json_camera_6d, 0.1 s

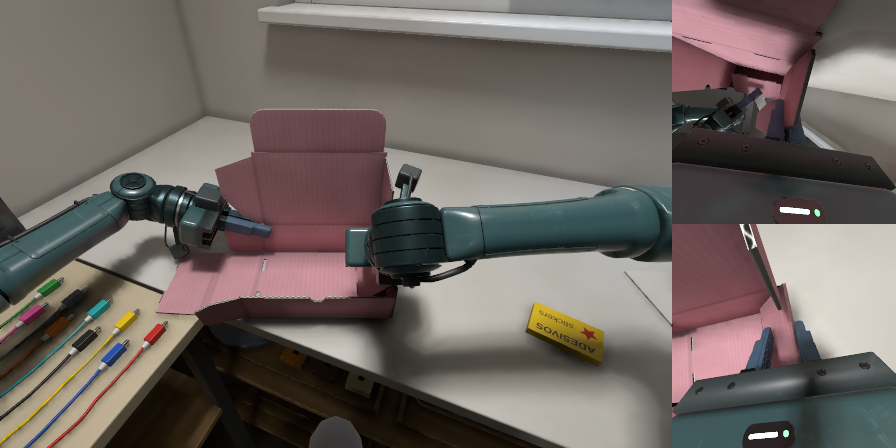R 70 46 503, 2 15 99, 100 0 -2, 31. L -123 8 557, 95 25 18, 2 -65 76, 3. Base. Head 0 40. Camera 423, 0 -77 -64
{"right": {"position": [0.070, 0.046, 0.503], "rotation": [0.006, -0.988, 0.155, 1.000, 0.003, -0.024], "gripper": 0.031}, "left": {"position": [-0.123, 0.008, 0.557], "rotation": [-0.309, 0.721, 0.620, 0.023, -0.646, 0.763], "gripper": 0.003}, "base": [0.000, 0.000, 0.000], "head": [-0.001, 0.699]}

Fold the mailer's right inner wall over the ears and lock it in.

{"right": {"position": [0.076, 0.062, 0.521], "rotation": [0.047, -0.981, 0.190, 0.999, 0.045, -0.011], "gripper": 0.007}, "left": {"position": [-0.123, 0.009, 0.558], "rotation": [-0.312, 0.723, 0.616, 0.036, -0.639, 0.768], "gripper": 0.000}, "base": [0.000, 0.000, 0.000], "head": [0.000, 0.699]}
